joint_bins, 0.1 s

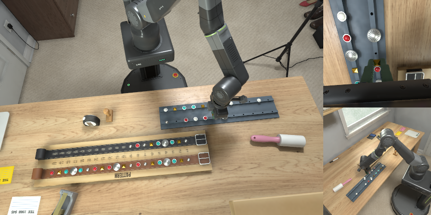R joints -32 53 83 0 45 -51, 546 225 64, 0 0 -100, 99 -12 0, 14. Torso joints 450. Base. Camera 870 -47 928, -43 5 -90, 21 98 -5

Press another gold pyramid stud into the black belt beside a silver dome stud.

136 124 132 128 128 120 0 128 128 128 128
